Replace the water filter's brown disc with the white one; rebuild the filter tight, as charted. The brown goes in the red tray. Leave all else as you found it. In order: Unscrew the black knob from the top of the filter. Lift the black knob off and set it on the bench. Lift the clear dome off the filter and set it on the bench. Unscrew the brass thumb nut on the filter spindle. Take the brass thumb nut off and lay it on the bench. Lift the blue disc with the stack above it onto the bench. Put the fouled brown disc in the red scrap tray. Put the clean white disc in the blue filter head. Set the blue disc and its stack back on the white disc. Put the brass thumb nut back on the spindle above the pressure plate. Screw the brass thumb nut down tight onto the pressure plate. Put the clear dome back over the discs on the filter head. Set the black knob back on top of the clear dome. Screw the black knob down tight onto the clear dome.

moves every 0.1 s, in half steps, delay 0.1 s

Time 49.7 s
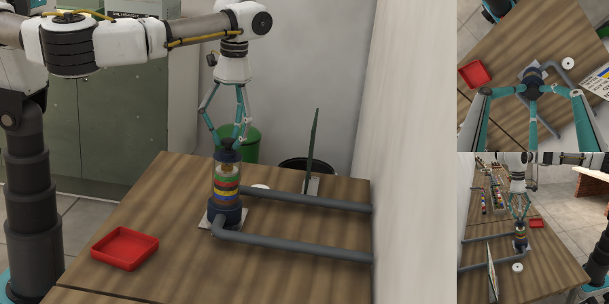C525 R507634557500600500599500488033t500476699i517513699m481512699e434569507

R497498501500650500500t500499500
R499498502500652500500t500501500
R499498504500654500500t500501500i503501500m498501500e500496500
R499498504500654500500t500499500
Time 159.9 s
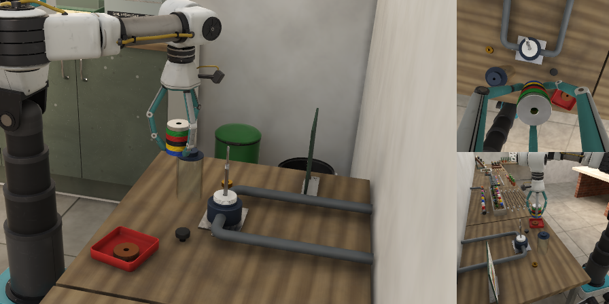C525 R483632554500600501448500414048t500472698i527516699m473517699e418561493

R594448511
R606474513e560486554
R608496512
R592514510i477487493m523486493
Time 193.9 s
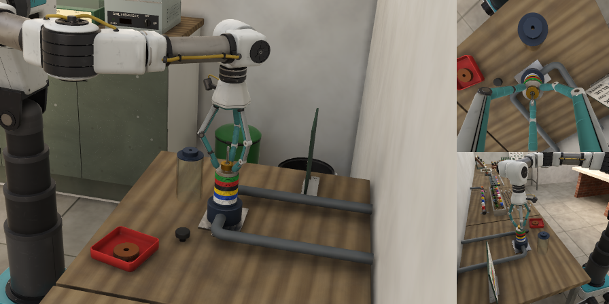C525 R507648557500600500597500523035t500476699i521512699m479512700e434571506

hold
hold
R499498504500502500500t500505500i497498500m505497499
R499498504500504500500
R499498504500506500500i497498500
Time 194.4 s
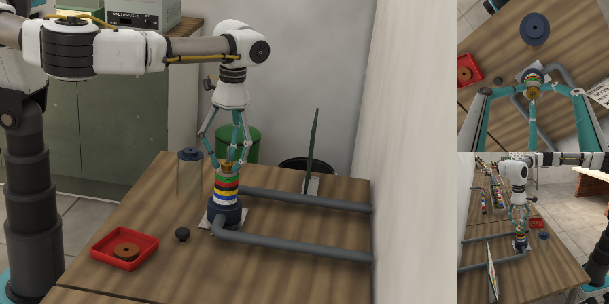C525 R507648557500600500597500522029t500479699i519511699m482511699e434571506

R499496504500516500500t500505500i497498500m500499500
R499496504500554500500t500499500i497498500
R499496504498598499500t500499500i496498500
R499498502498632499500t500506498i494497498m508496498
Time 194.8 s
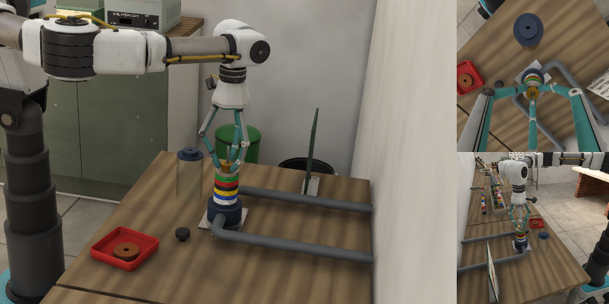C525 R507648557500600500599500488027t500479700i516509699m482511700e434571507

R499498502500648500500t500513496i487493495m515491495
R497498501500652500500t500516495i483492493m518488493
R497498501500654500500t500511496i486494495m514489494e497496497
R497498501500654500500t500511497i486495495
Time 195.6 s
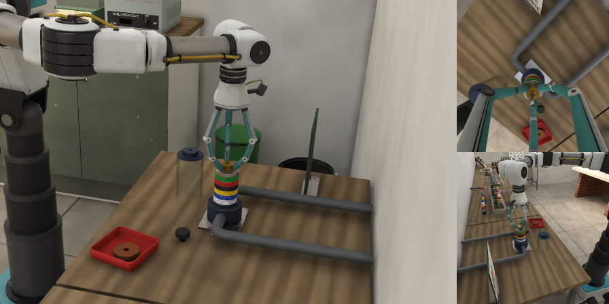C525 R507648557500600500473500404024t500482699i516508699m484511699e434570506

R497498503500654500500t500516495i479492492m519484492
R497498503500654500500e500496500
R496498505500652500500
R496496505500652500500i479493493
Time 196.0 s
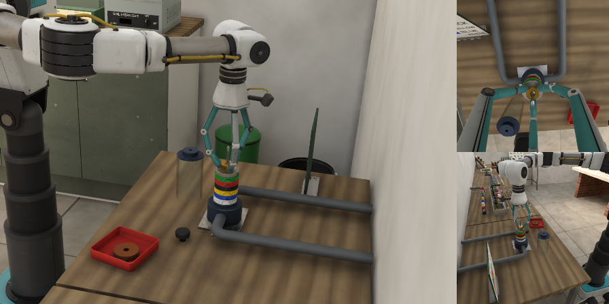C525 R507649556500600500414500449024t500482699i516507698m484511699e433570506

R496496505500652500500
R498498506500654500500
R498498506500654500500
R497498508500654500500
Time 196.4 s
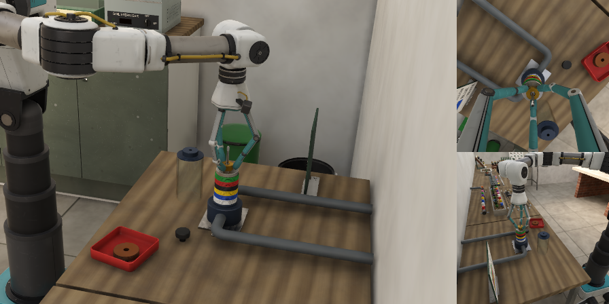C525 R507649556500600500410500543024t500482699i515508699m484511699e433570506

R498498506500654500500e503492503
R500498506500654500500
R500496506500654500500
R500498506500654500500
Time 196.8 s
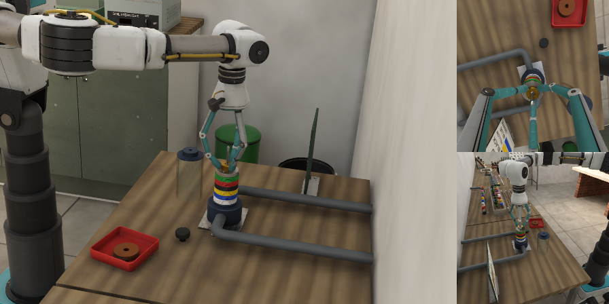C525 R507649556500600500465500594024t500482699i515508699m484511699e434568506

R501498504500654500500
R501498504500654500500
R501498504500646500500
R501498504500604500500
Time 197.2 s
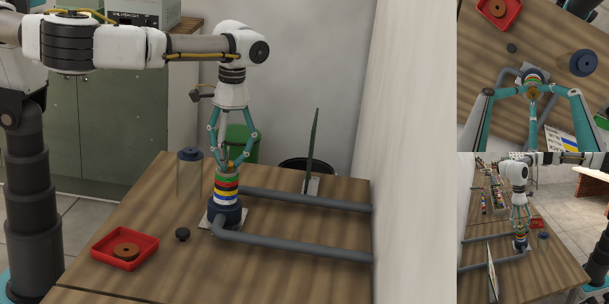C525 R507649557500600500556500583024t500482699i515508699m483510699e434568507

R501498503500558500500
hold
R501496503
hold
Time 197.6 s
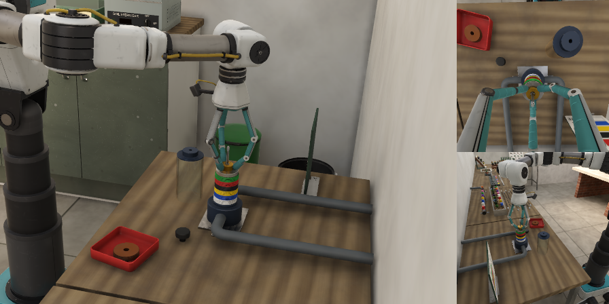C525 R507649557499600500569500573023t500482699i515509699m483509699e434568507

hold
R501498503501496498500t500508498i490496497m510493497
R501498503501484498500t500501500i500500501m501500500
R501498503501444498500t500499500i501500500m499501500
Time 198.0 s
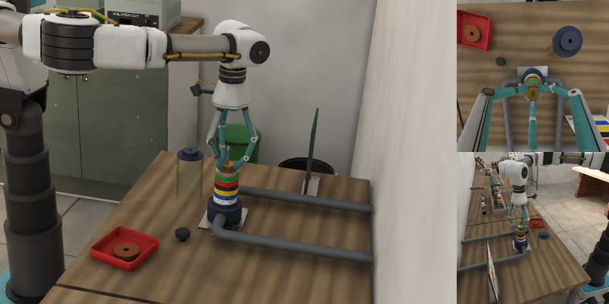C525 R507649557500600500567500574025t500481699i515509699m482509699e434568507

R501498503500400500500t500499500i501501500m499501500
R499498502500368500500t500498499i501501499m498501499
R499498504498354499500t500498500i502501500m498501500
R497496503498350499500i502500499m498501500e497500497
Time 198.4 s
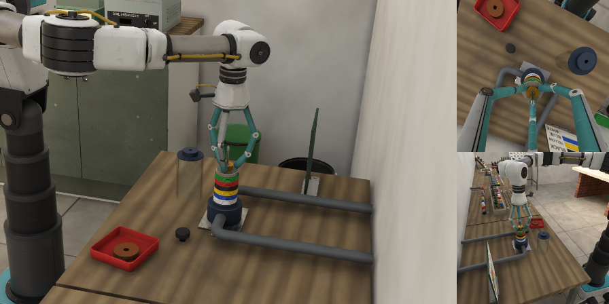C525 R507649557500600500500500600031t500478699i518511699m480511699e434569507

R497496503498348499500i501500500
R499496502500348500500t500499500i502501500m499501500
R499498502500350500500
R499498502500350500500t500499500
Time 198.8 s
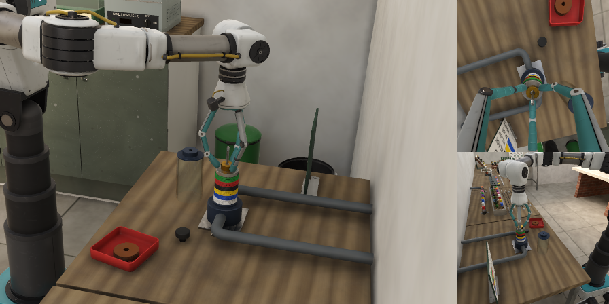C525 R507649557500600500425500566034t500477699i520512699m479512699e434569507

R497498503500350500500
R497498503500348500500
R497498501500348500500e500498500
R499498502500348500500
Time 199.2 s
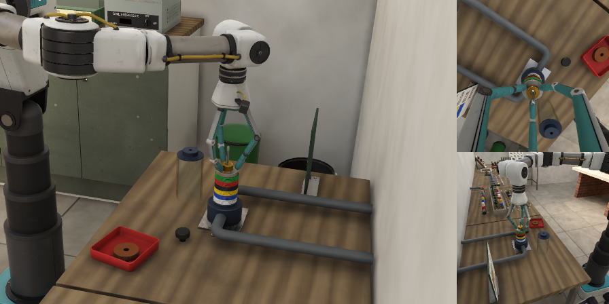C525 R507649557500600500401500486034t500477699i520512699m479512699e434570506

R499496502500350500500
R499498504500350500500
R499498502501350498500i501500500
R499498502501350498500
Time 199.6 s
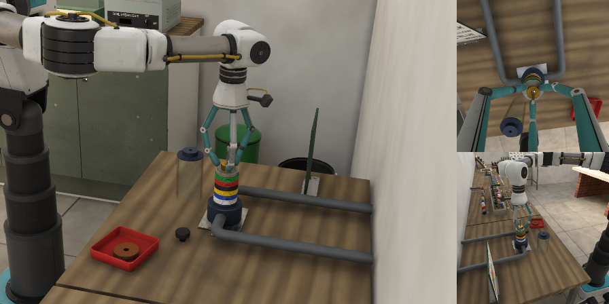C525 R507649557500600500437500422034t500477699i520512699m479512699e434570507

R497498501501348498500
R497496503500348500500
R499498504500348500500
R499498504500350500500
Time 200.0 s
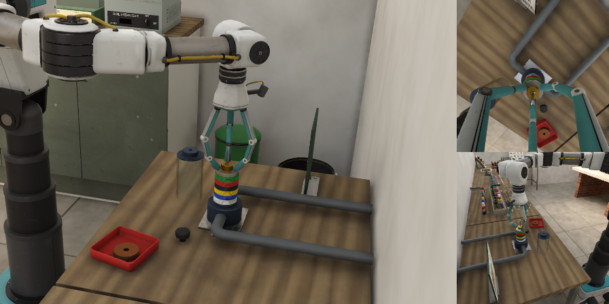C525 R507649557500600500528500404034t500477699i521512699m479512699e434571506

R499498504500350500500
R499498504500350500500
R499498504500356500500e500500500
R499498502500396500500
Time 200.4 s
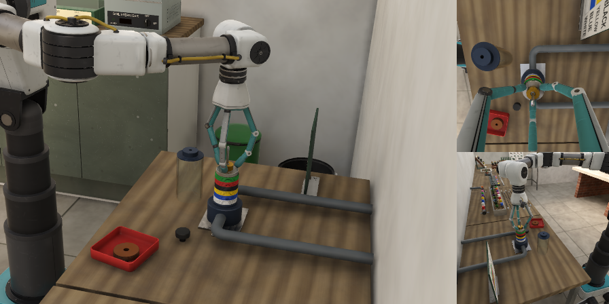C525 R507649557500600500590501456034t500477699i521512699m479512699e434571507

hold
hold
R497496503500494500500
hold
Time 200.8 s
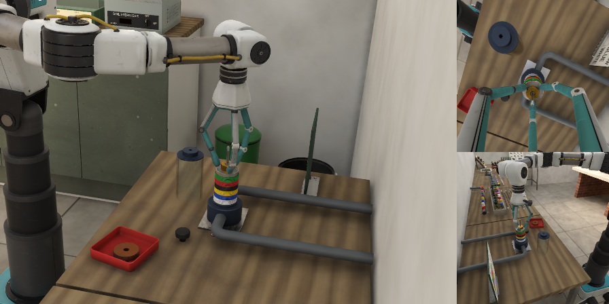C525 R507649557499600500596501471034t500477699i521512699m479512699e434571507

hold
R499498502
R499498502
R499498502498502499500t500504500i497498500m504498500
R499498502498504499500
R499498502500506500500t500504500
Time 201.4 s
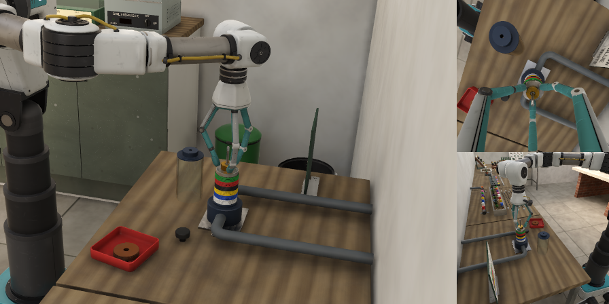C525 R507649557500600500596500470029t500479699i519511699m482510699e434571507

R499498502500506500500t500499500i497498500m504498500
R499498502500530500500i497498500m499500500
R499498504500572500500m499500500
R497498503500612500500t500507498i493497498m507496497
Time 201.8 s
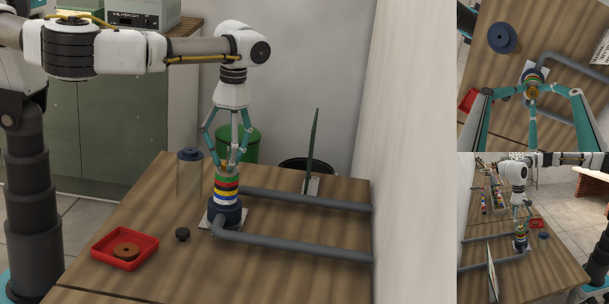C525 R507649557500600500590500456029t500478699i517509699m482511700e434571507

R497498503500634500500t500516495i483491493m519489493
R497498501500642500500t500522492i474486488m529483488
R497498501498644499500t500519494i475488490m525483490e500498500
R499496504498644499500i474488489m524483489
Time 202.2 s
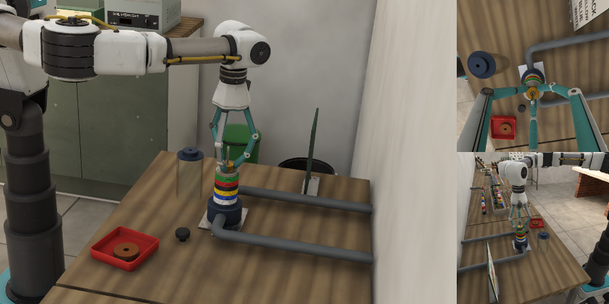C525 R507649557500600500533501406023t500482698i516507698m485511699e434571506

R499496504498644499500t500519494i473488489m524482489
R499496504500644500500i472488489m525482489
R499496504500644500500t500520493i472488488m526481488
R497496503500644500500i471487488e497498497
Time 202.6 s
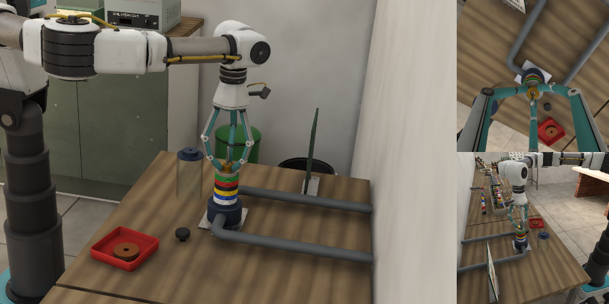C525 R507649557500600500464500407023t500482698i516507698m485511699e434571507

R497496503500646500500t500521493i470487487m527480487
R497496503500646500500
R499496504500646500500t500523491i467485485m529479485
R499496504498632499500t500526490i464484483m532477483
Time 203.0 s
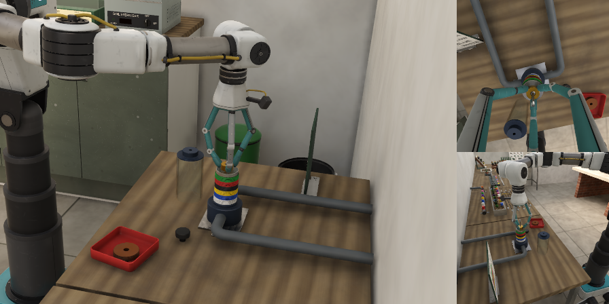C525 R507649556500600501407500463023t500482698i516507698m485510699e434570506

R499496504498610499500
R499496504498590499500t500525491e498494499
R499496504500578500500
R499496504500574500500
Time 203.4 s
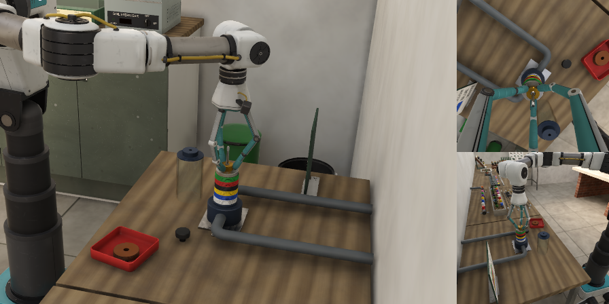C525 R507649556500600500405500530022t500483698i516508698m485510699e434569506

R499496504500572500500
R499496504500572500500
R499496504500572500500
R499496504500572500500
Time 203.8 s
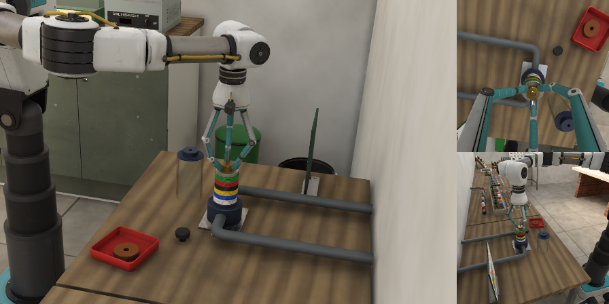C525 R507649556500600500425500566022t500483698i516508698m485510699e434569506

R499496504500572500500
R499496504498572499500
R499496504498572499500
R499496504498572499500
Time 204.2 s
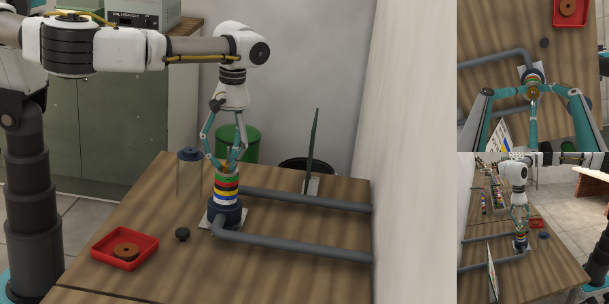C525 R507649556500600500457500590022t500483698i516508698m485510699e434569507

R499496504500572500500
R501496504500574500500
R501496504500574500500e498492499
R501496504500572500500i464485483m532476483
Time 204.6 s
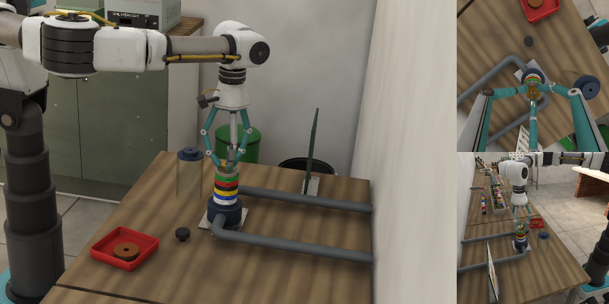C525 R507649556500600500492500600022t500483698i516508698m485510699e434569507

R501496504500572500500
R501496504500572500500
R499496504500572500500
R499496504500564500500t501525491i461490484m527473484
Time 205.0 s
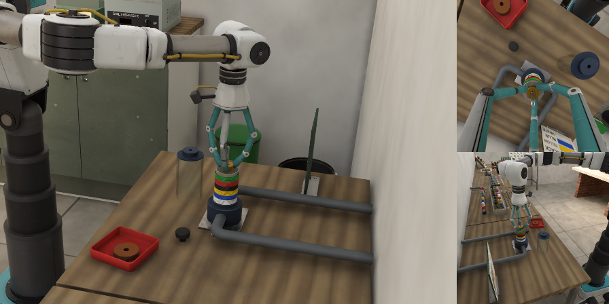C525 R507649556500600500532500595023t500482698i518504698m489513698e434568507

R499496504500482500500t501526491i459493483m525470484
Rt501525491i460496484m525467484
Rt501525490m524466483
hold
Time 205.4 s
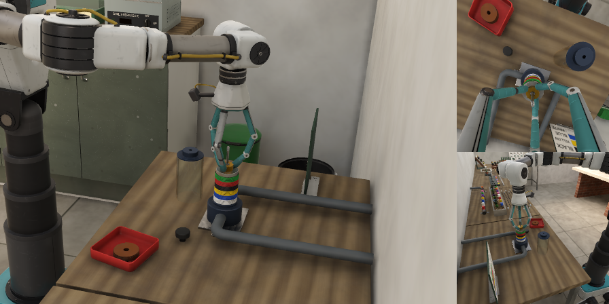C525 R507649557499600500533500594022t500482698i516504698m486512699e434568507

hold
R499498502500502500500t501526491i463495484m529468482
hold
hold
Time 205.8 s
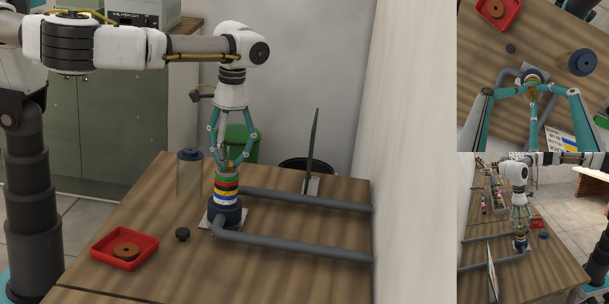C525 R506649557499600500531500595022t500482698i515505698m485512699e434568507

Rt501526491m528467482
R499498502t501526490i462496484
hold
Rt501526490i462497484m528466481
Rt501525490m528465481
Rt501519494i475491490m526479488
R502498501498498499500t500507498i490499497m508491497
R504494501499498497500t500499500i500501500m499500500
R504476501t500499500i500501500m498500500
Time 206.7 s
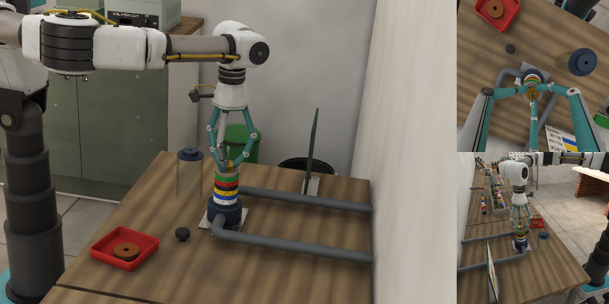C525 R507649557500600500530500595024t500481698i516505698m484513699e434568507

R504452501t500498500i500501500m498500500
R502418501t500499500i500501499m498501500
R494396506500492500500t500494500i505504500m494503500
R467396535500460500500t500488501i512509501m489505500
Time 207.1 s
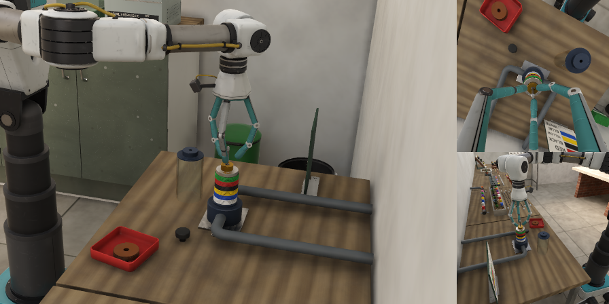C525 R507636557501600500528500596034t500476698i519508698m480514699e433564506

R438410570500422500500t500483501i515512501m486506500
R410446602500386500500t500481501i517512501m484507500
R398482617498370499500t500484500i514510500m486507500
R403536610499376502500t500491500i509506500
